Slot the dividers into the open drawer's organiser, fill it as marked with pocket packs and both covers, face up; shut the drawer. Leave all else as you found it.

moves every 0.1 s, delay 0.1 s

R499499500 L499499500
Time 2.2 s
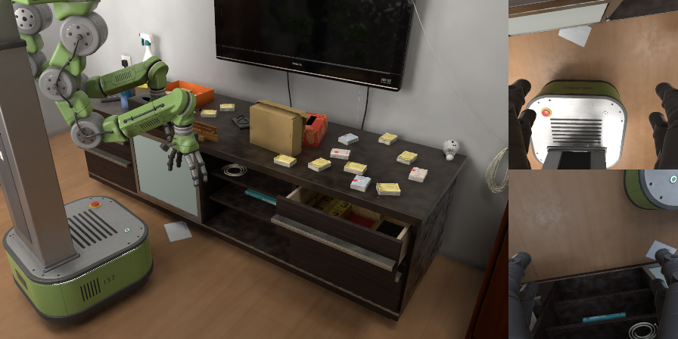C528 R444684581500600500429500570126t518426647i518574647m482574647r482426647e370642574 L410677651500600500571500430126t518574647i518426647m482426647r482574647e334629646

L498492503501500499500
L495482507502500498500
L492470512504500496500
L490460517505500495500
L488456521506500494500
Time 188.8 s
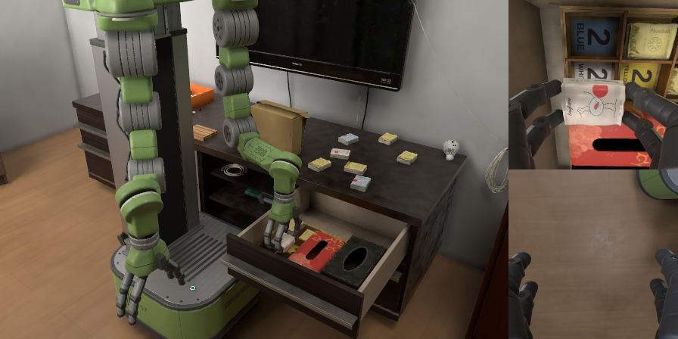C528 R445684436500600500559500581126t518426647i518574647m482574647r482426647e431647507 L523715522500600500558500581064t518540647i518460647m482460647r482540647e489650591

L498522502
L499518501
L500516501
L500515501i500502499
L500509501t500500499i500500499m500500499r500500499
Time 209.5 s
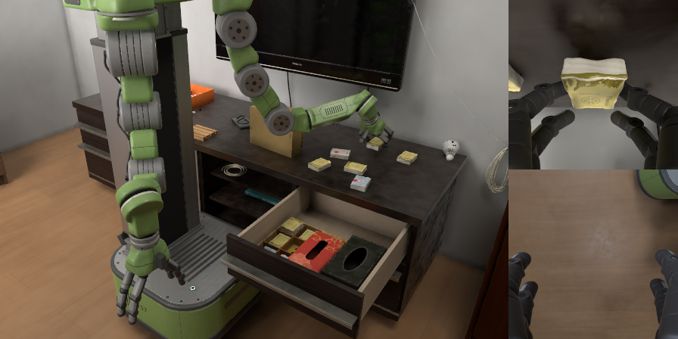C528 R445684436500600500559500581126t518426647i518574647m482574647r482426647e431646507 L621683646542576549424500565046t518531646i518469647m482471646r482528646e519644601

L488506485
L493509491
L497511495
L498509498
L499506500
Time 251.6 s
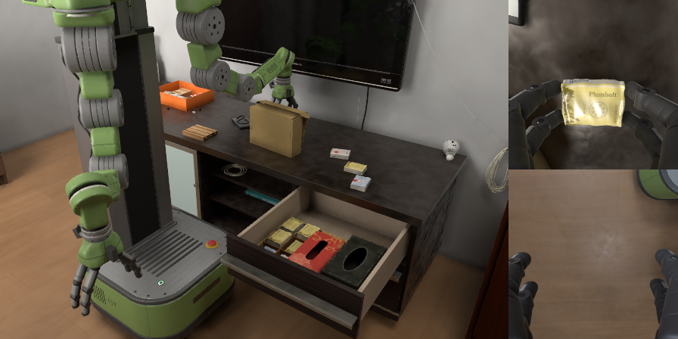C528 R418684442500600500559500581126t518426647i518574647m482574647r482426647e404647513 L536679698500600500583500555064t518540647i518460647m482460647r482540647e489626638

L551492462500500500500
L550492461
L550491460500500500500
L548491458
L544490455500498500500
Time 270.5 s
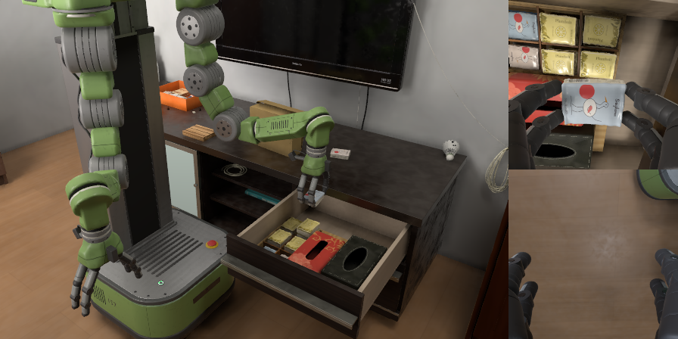C528 R418684442500600500559500581126t518426647i518574647m482574647r482426647e404647513 L541691548500600501554499584063t518540647i518460647m482460647r482539647e479643589

L448511469499503500500
L449510470499503500500
L453509473499502501500
L460508476499502501500
L469507481499502501500
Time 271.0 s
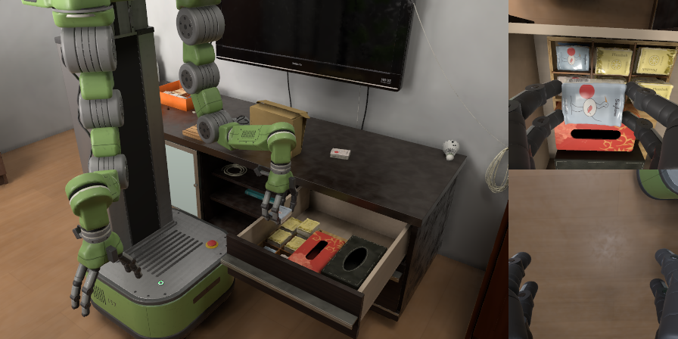C528 R418684442500600500559500581126t518426647i518574647m482574647r482426647e404647513 L517695534501600500557499582063t518540647i518460647m482460647r482539647e467646592

L478505487
L488502493
hold
hold
hold
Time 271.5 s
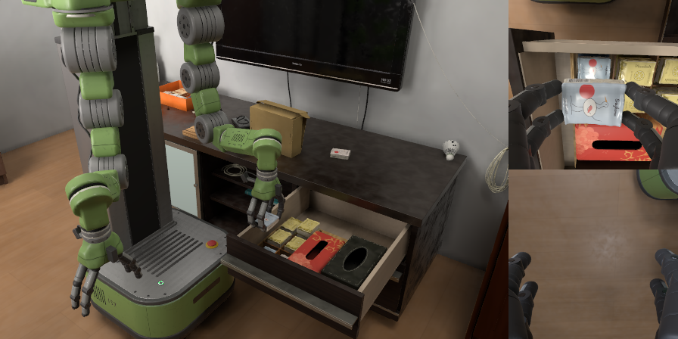C528 R418684442500600500559500581126t518426647i518574647m482574647r482426647e404647513 L511697531500600500558500581063t518539647i518460647m482460647r482539647e466647592

hold
hold
L499510501
L498521502
L497529503
L496533504
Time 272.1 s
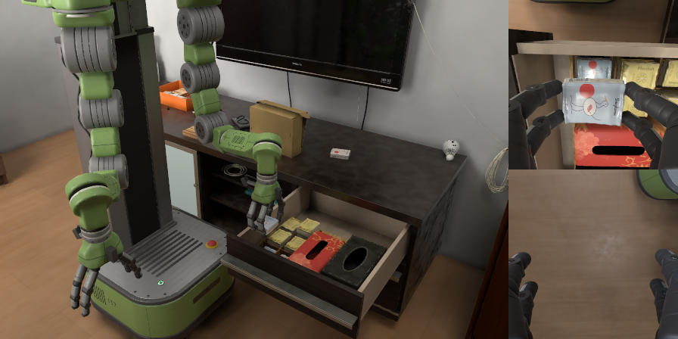C528 R418684442500600500559500581126t518426647i518574647m482574647r482426647e404647513 L511703531500600500558500581063t518539647i518460647m482460647r482539647e465648593

L496530503
L498523502
L499519501
L499517501
L499516501
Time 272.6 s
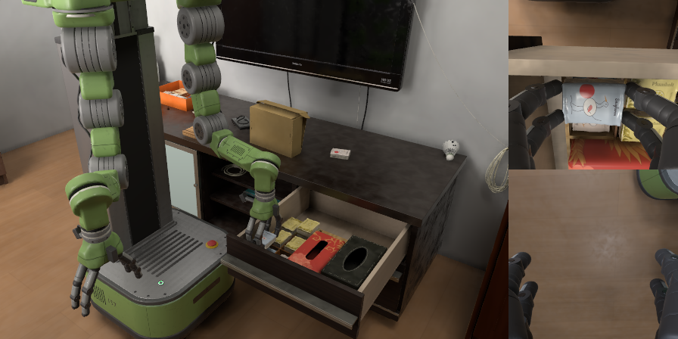C528 R418684442500600500559500581126t518426647i518574647m482574647r482426647e404647513 L510717532500600500558500581063t518539647i518460647m482460647r482539647e465649594

L500513501
L500508501t500501500i500500499m500500499r500500499
Lt500504500i500497500m500497500r500504500
Lt500506500i500494500m500494500r500506500
Lt500505500r500506500
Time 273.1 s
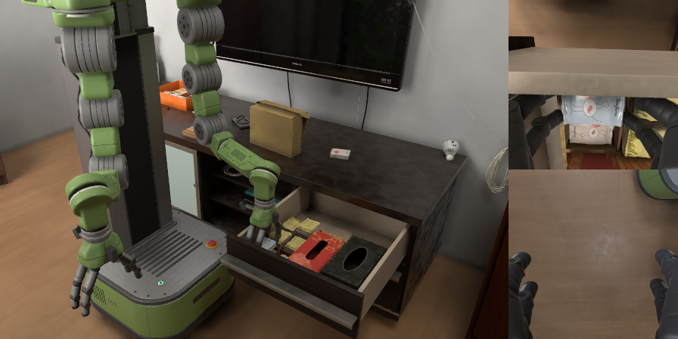C528 R418684442500600500559500581126t518426647i518574647m482574647r482426647e404647513 L510722532500600500558500581068t518542647i518458647m482458647r482542647e465649594

Lr500503500
hold
hold
hold
hold
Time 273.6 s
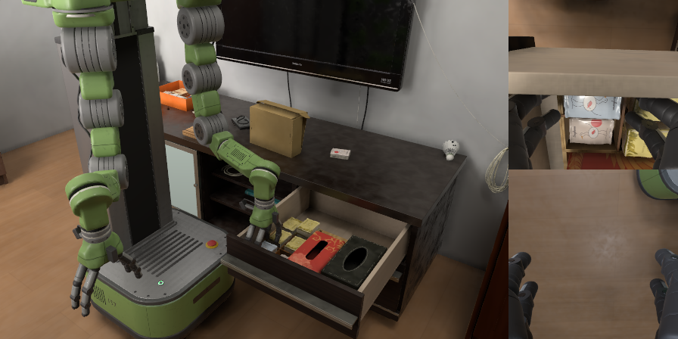C528 R418684442500600500559500581126t518426647i518574647m482574647r482426647e404647513 L510722532500600500558500581076t518546647i518455647m482454647r482546647e465649594

L501487502t500503500i500496500m500497500r500503500
L503472505500501500500
L509460512500504500500i500497500m500497500
L515455521501507500500
L522452529501512500500
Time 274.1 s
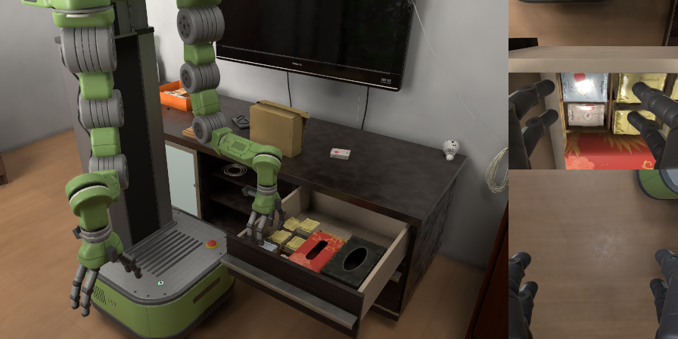C528 R418684442500600500559500581126t518426647i518574647m482574647r482426647e404647513 L513706537500600500563500578082t518549647i518451647m482451647r482548647e464648596

L526453535500517500500
L529456540500518500500
L531460543501517500500
L533464545502517500500
L534470548502517500500
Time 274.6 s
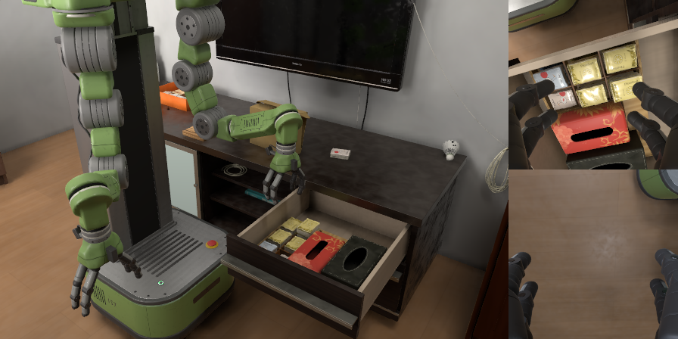C528 R418684442500600500559500581126t518426647i518574647m482574647r482426647e404647513 L529684558500600499584501555082t518549647i518451647m482451647r482548647e466643597

L536477551501517500500
L538482553501518500500
L538488554501518500500
L538492555501518499500
L538496555501518499500
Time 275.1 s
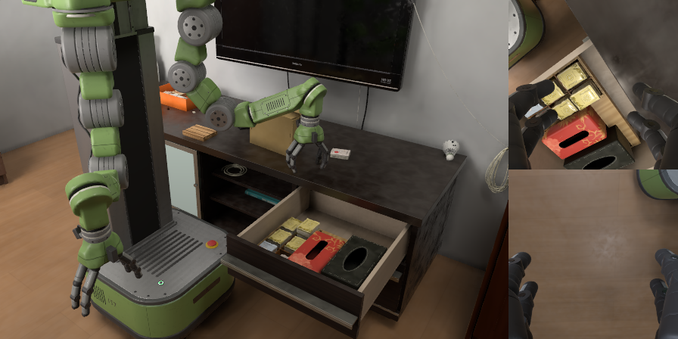C528 R418684442500600500559500581126t518426647i518574647m482574647r482426647e404647513 L550675586499600499597501525082t518549647i518451647m482451647r482548647e477636598

L538498555501517499500
L539499556501517499500
L539499556501517499500
L538500555501517499500
L537500554501517499500
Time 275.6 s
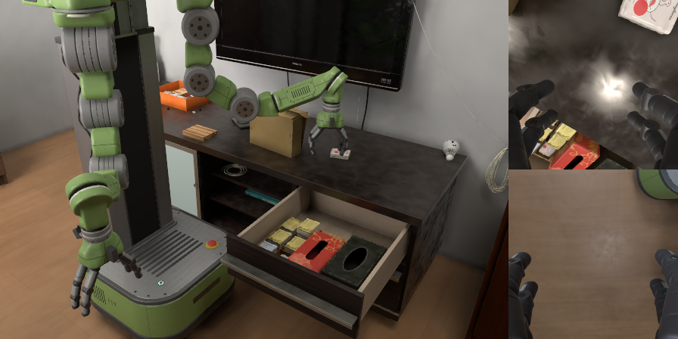C528 R418684442500600500559500581126t518426647i518574647m482574647r482426647e404647513 L573675617499600499600501491082t518549647i518451647m482451647r482548647e497629606

L535499551501516499500
L531498546501513498500
L524499535501510498500
L517499525500508499500
L509499514
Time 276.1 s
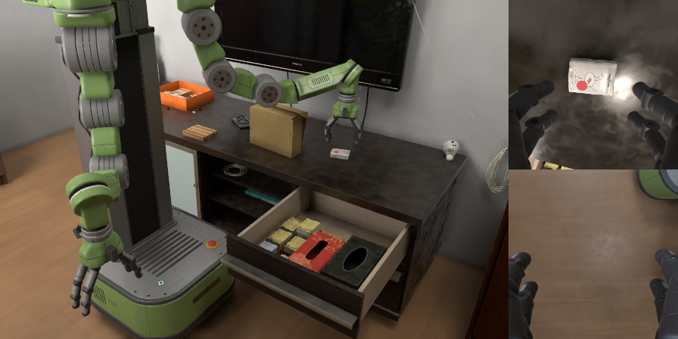C528 R418684442500600500559500581126t518426647i518574647m482574647r482426647e404647513 L586675636499600499596501472082t518549647i518451647m482451647r482548647e512620616

hold
L499499500501500499500
hold
L499501500
L496511499500501500500
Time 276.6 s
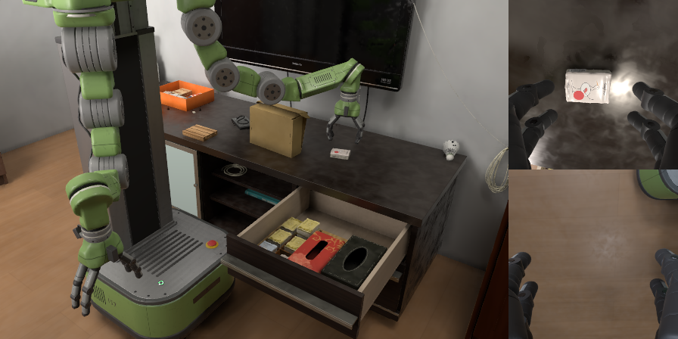C528 R418684442500600500559500581126t518426647i518574647m482574647r482426647e404647513 L586675637500600500596500471082t518549647i518451647m482451647r482548647e513620616

L493521499
L493524499
L495523499
L497521499
L498519500
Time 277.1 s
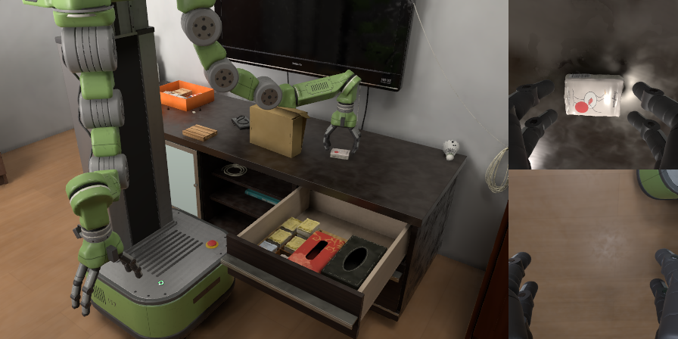C528 R418684442500600500559500581126t518426647i518574647m482574647r482426647e404647513 L584687636499600500595501470082t518549647i518451647m482451647r482548647e510625615

L499511500
hold
L500498500500501499500
Lt500496500i500502500m500502500r500497500
Lt500491500i500508500m500508500r500492500
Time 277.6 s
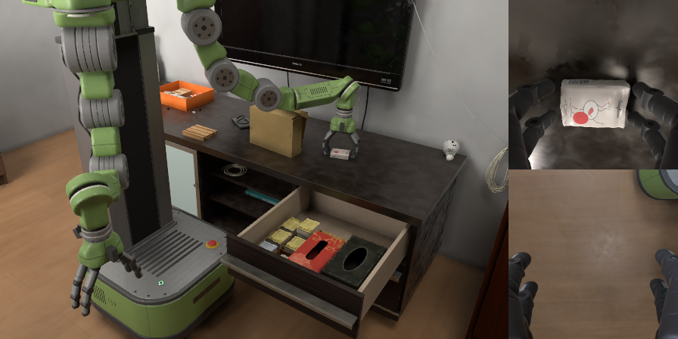C528 R418684442500600500559500581126t518426647i518574647m482574647r482426647e404647513 L584690636500600500595500469079t518547647i518452647m482452647r482547647e510626615

Lt500489500i500512500m500511500r500489500
Lt500501500i500501500m500501500r500499500
Lt500500499i500502500m500502500r500498500
Lt500499500i500502500m500502500r500498500
hold
Lt500498500
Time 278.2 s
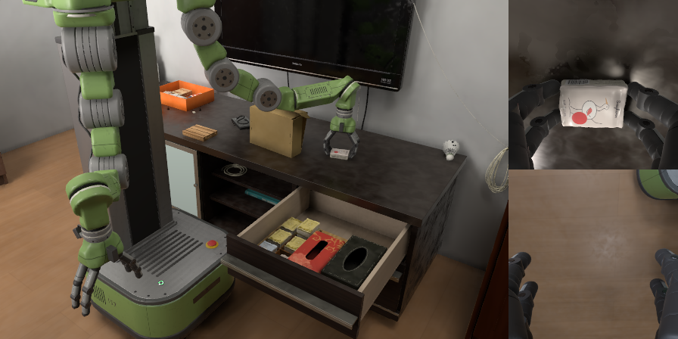C528 R418684442500600500559500581126t518426647i518574647m482574647r482426647e404647513 L584690636500600500595500469066t518540647i518459647m482459647r482541647e510626615

hold
Lr500498500
Lt500499500
L499497499
L497488495
L493478489500499500500
L485477474500492500500
L478481458500486500500
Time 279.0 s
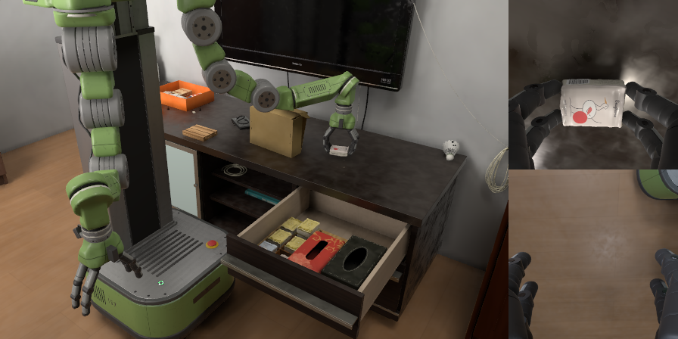C528 R418684442500600500559500581126t518426647i518574647m482574647r482426647e404647513 L581683631501600500596499473065t518540647i518459647m482459647r482540647e506627612

L473489447500482501500
L471494442500481501500t500499500
L470498440499481501500
L469500440499482501500
L469501441499482501500
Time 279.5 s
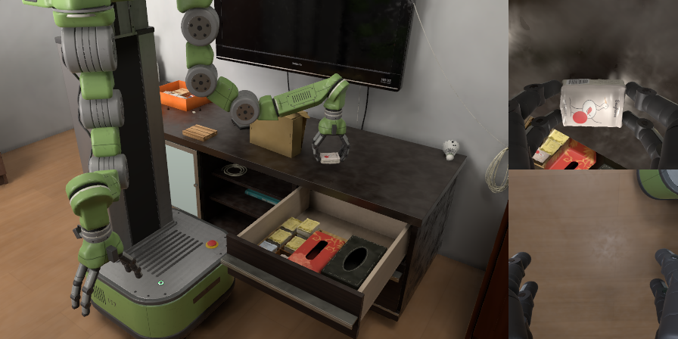C528 R418684442500600500559500581126t518426647i518574647m482574647r482426647e404647513 L566680600501600500600499507065t518540647i518459647m482459647r482540647e490634601

L470501441499482501500r500498500
L470502441499481501500
L470504441499481501500
L470506441499482501500
L469509441499482501500
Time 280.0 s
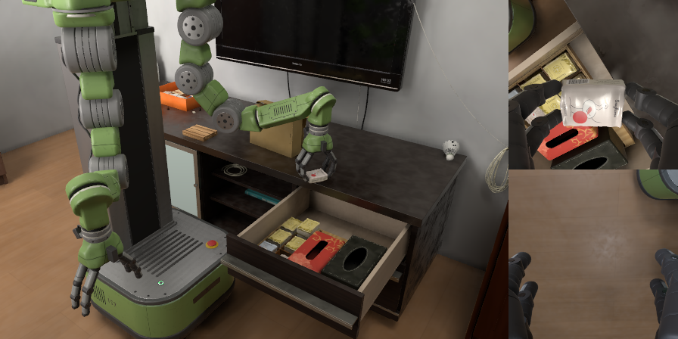C528 R418684442500600500559500581126t518426647i518574647m482574647r482426647e404647513 L549682569500600500592499540065t518540647i518459647m482459647r482540647e479639594

L470513442499481500500m500502500
L471516443499481500500
L471518443499482501500
L471520444499482501500
L473519448499483500500
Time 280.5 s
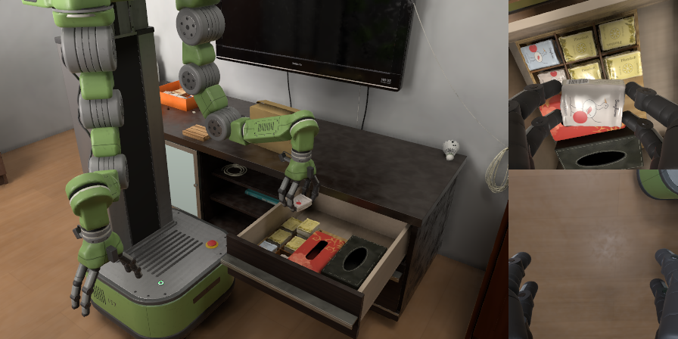C528 R418684442500600500559500581126t518426647i518574647m482574647r482426647e404647513 L534690538500600501573499569065t518540647i518459647m482459647r482540647e476643587

L476517455499485500500
L481513465499488500500t500499500
L487509475499492500500
L493505487499496500500
hold
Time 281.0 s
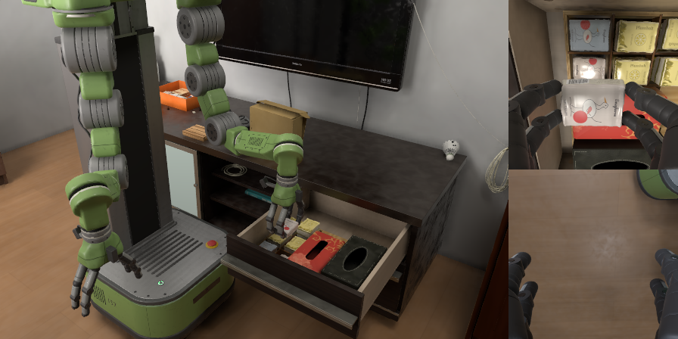C528 R418684442500600500559500581126t518426647i518574647m482574647r482426647e404647513 L525697521501600501559499581065t518540647i518459647m482459647r482540647e476643580

L499500500
L500499500499500500500
hold
L500500501
L499501501
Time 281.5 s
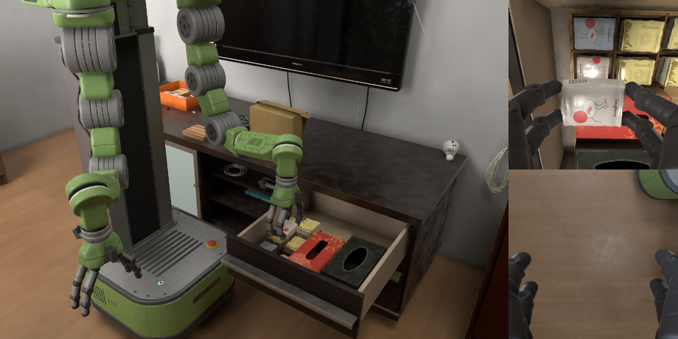C528 R418684442500600500559500581126t518426647i518574647m482574647r482426647e404647513 L525697521500600500559500581065t518540647i518459647m482459647r482540647e476643580

L499509502
L498519502
L497528503
L496533503
L496530503
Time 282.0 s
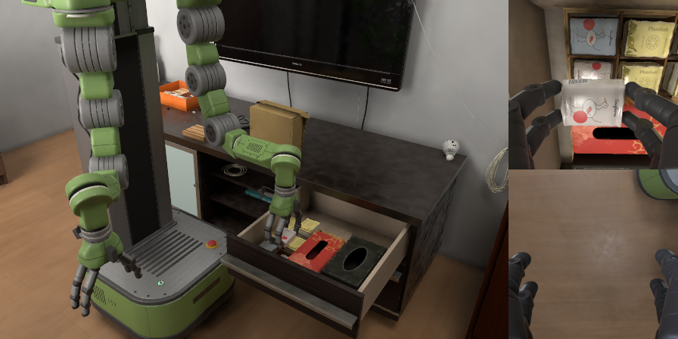C528 R418684442500600500559500581126t518426647i518574647m482574647r482426647e404647513 L524709522500600500559500581065t518540647i518459647m482459647r482540647e475645582

L497523502
L498519502
L499517501
L500516501
L500514500
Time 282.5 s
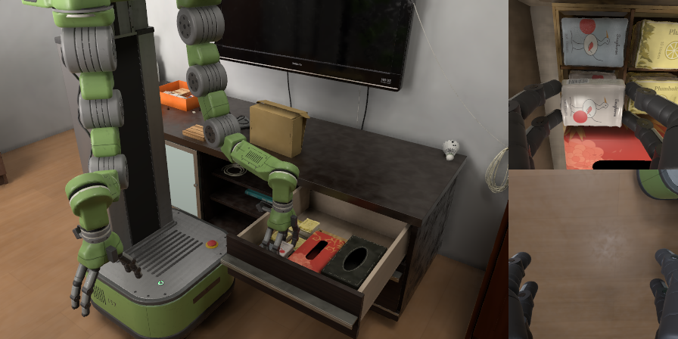C528 R418684442500600500559500581126t518426647i518574647m482574647r482426647e404647513 L523721522500600500559500581065t518540647i518459647m482459647r482540647e475646582

L499509501t500501500i500501500m500501500r500499500
Lt500503500i500498500m500498500r500503500
Lt500506500i500495500m500495500r500506500
hold
L500500500
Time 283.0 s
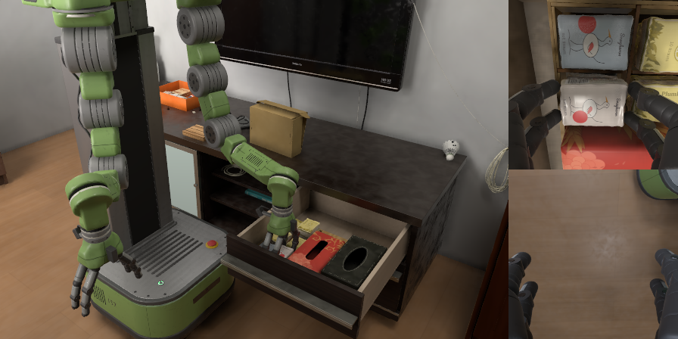C528 R418684442500600500559500581126t518426647i518574647m482574647r482426647e404647513 L523722522500600500559500581074t518545647i518455647m482455647r482545647e475646582

hold
hold
hold
L500499501
L500495501
L500486501
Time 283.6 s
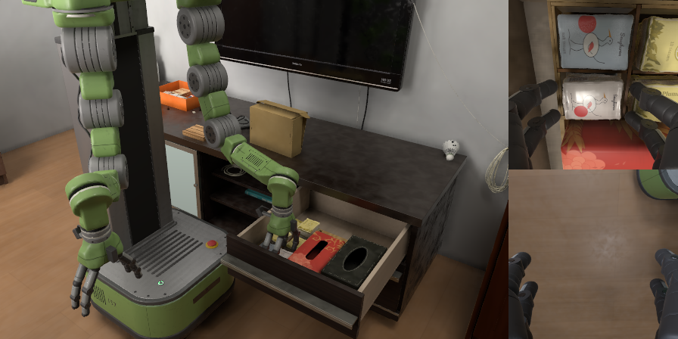C528 R418684442500600500559500581126t518426647i518574647m482574647r482426647e404647513 L523721522500600500559500581076t518546647i518454647m482454647r482546647e475646582

L500475503
L501465507
L502461514
L503461522
L503464528
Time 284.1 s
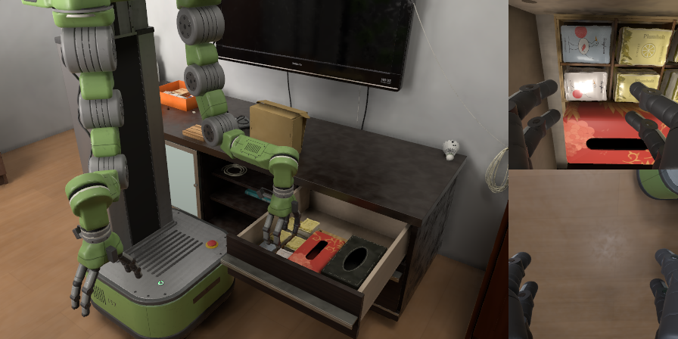C528 R418684442500600500559500581126t518426647i518574647m482574647r482426647e404647513 L524704528501600499559500581076t518546647i518454647m482454647r482546647e472646587

L504469531
L504476529
L503482523
L502488516
L501494508
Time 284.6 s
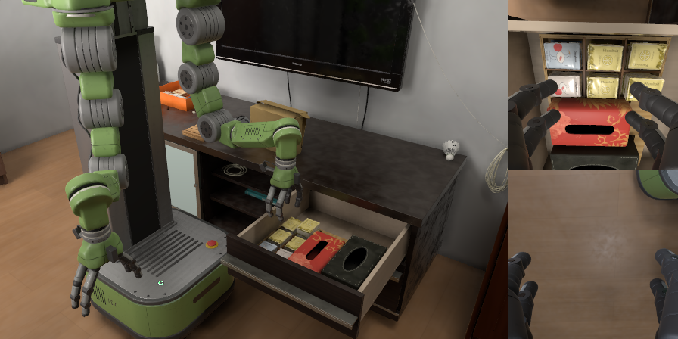C528 R418684442500600500559500581126t518426647i518574647m482574647r482426647e404647513 L526692541501600499559500581076t518546647i518454647m482454647r482546647e469645592

hold
hold
L493500489501510502500
L486500478503521503500
L482500471504528504500
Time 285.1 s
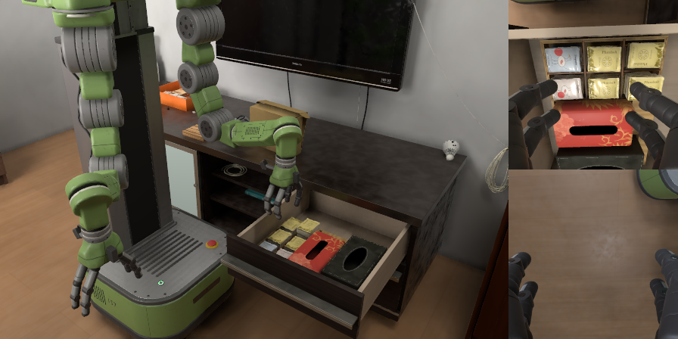C528 R418684442500600500559500581126t518426647i518574647m482574647r482426647e404647513 L523691537498600502570500571076t518546647i518454647m482454647r482546647e471644590

L481499468504531504500
L480499466505532503500
L479499466505533503500
L479500466505533502500
L479500466506532501500
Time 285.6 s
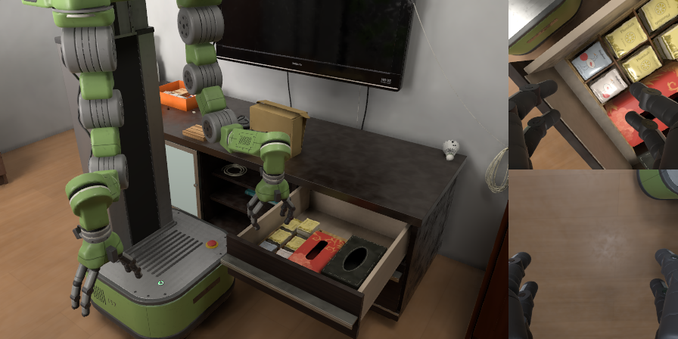C528 R418684442500600500559500581126t518426647i518574647m482574647r482426647e404647513 L511692517499599516599499512076t518546647i518454647m482454647r482546647e474639576

L479500468506532501500
L480502470505532500500
L482505473505532499500
L484508476505531498500
L486511479504527498500
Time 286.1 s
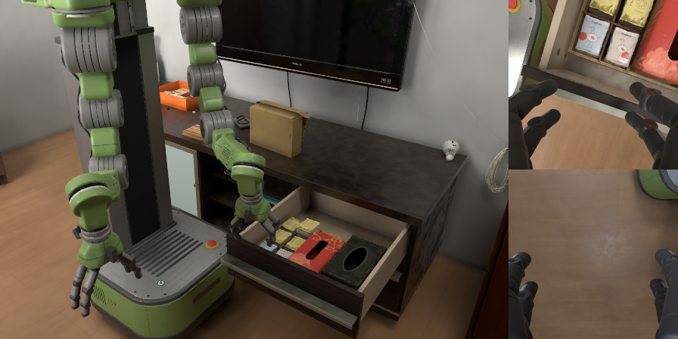C528 R418684442500600500559500581126t518426647i518574647m482574647r482426647e404647513 L502694503511596524591500459076t518546647i518454647m482454647r482546647e472634562

L488517482502521499500
L490525484501512499500
L491532487
L494532492
L498526497
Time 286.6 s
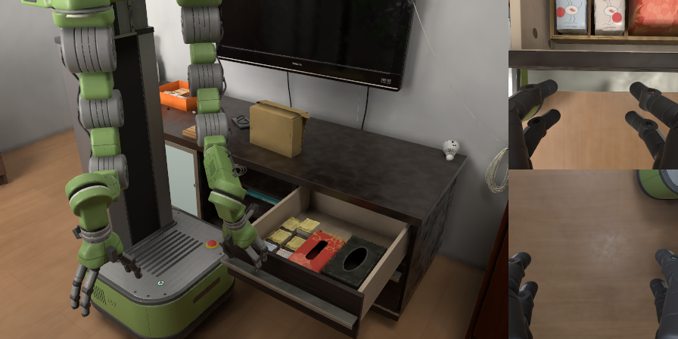C528 R418684442500600500559500581126t518426647i518574647m482574647r482426647e404647513 L496708495518595525581501441076t518546647i518454647m482454647r482546647e470633554

L500514500
hold
hold
hold
hold
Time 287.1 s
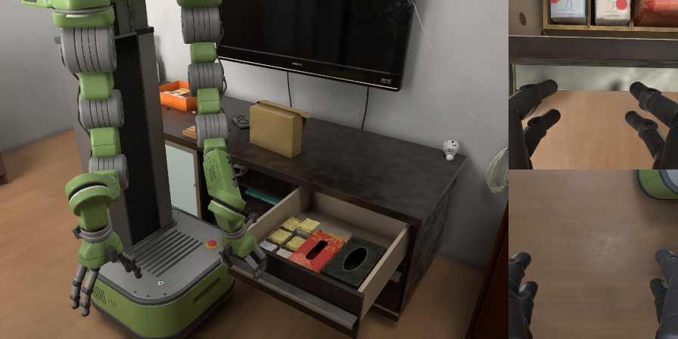C528 R418684442500600500559500581126t518426647i518574647m482574647r482426647e404647513 L496712495517595524581500442076t518546647i518454647m482454647r482546647e470633553

hold
hold
L501500501
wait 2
L500499501
hold
L502499503
L505499508
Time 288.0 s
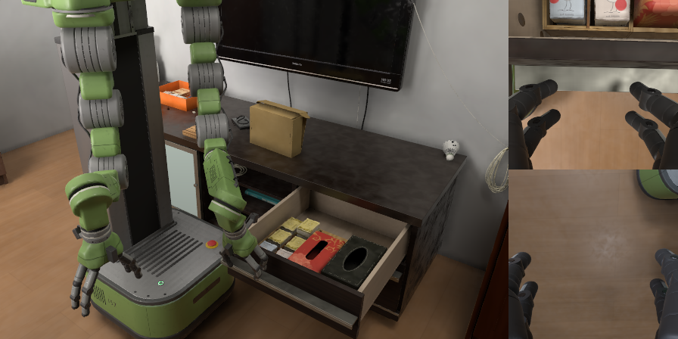C528 R418684442500600500559500581126t518426647i518574647m482574647r482426647e404647513 L497712495517595524581500442076t518546647i518454647m482454647r482546647e470633554

L507499511
L507499512
L507500513
L509500514
L514501520
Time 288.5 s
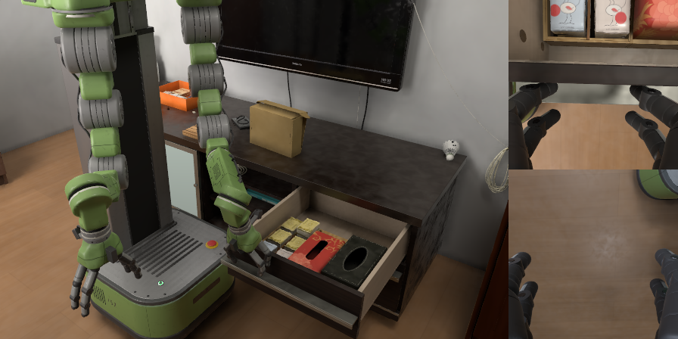C528 R418684441500600500559500581126t518426647i518574647m482574647r482426647e403647513 L500711500517596523582500442076t518546647i518454647m482454647r482546647e471636559

L517501525
L520501530
L523501533
L525501536t501500500
L527501539
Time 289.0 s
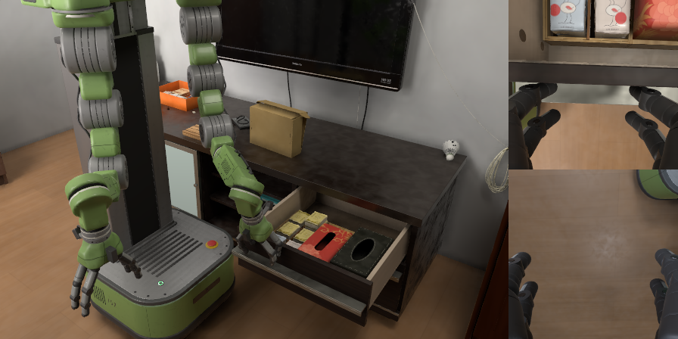C528 R418684442500600500559500581126t518426647i518574647m482574647r482426647e404647513 L510711513516596523582500443076t518545647i518454647m482454647r482546647e472640570

L528501541t502501500
L528501542i500500499
L528501541
L528501541
L528501541
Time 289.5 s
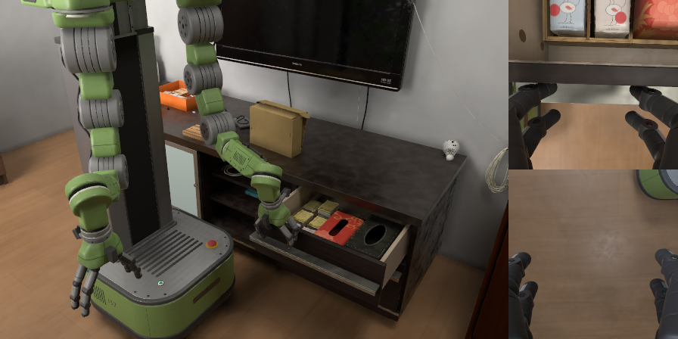C528 R418684442500600500559500581126t518426647i518574647m482574647r482426647e404647513 L524711532516596523581500442076t518546647i518454646m482454647r482546647e472643583

L529501541
L528501541i500500501
L528501541
L528501540
L528501540
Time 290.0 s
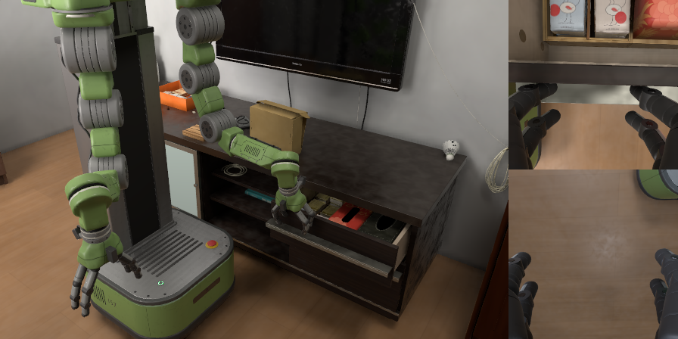C528 R418684442500600500559500581126t518426647i518574647m482574647r482426647e404647513 L537711551516596523581500442076t518546647i518454646m482454647r482546647e471644590

L526501538t502501500
L524501535
L521501530
L519501526
L516501522
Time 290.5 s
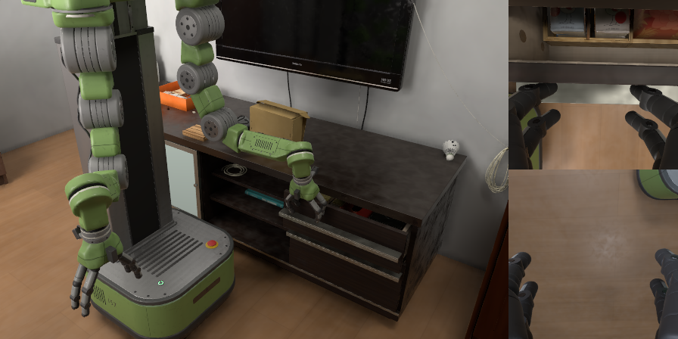C528 R418684442500600500559500581126t518426647i518574647m482574647r482426647e404647513 L548711566516596524581501442076t519546646i518454646m482454647r482546647e473644593

L513501519
L511501516
L511501514i500499501
L510500514
L510501514
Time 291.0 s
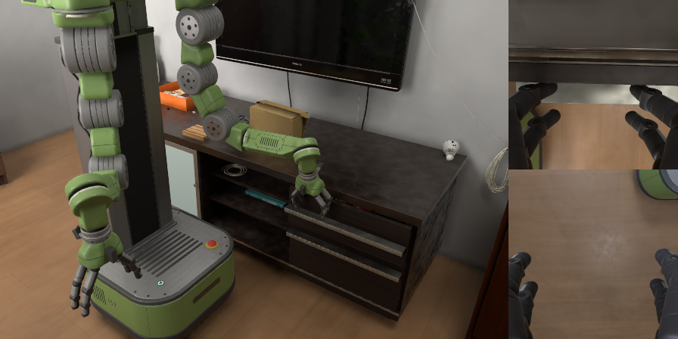C528 R418684442500600500559500581126t518426647i518574647m482574647r482426647e404647513 L552711572516596524581501442076t519546646i518454647m482454647r482546647e474644593

L510501514
L510501514
L508501512
hold
L505501507
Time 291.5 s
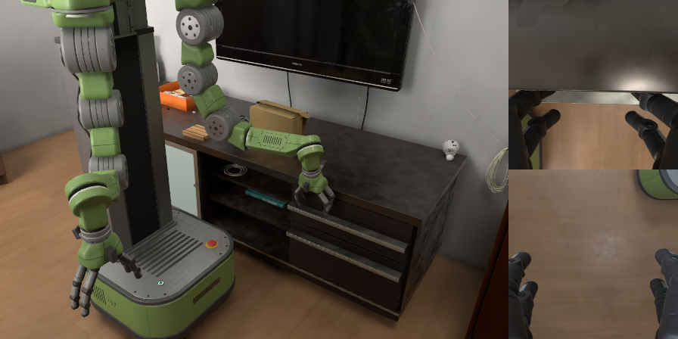C528 R418684441500600500559500581126t518426647i518574647m482574647r482426647e404647513 L554711575516596524581501442076t519546646i518454647m482454647r482546647e475644594

Lt501501501
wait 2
L499499498498501500500t501506500i500494501m500495500r500505500
L492495489496501502500t502513500i500487500m500489500r500511500
L485487479494500504500t501521499i500481499m500485500r500515500
L482477474493500505500t500518499i500483499m500483500r500517500
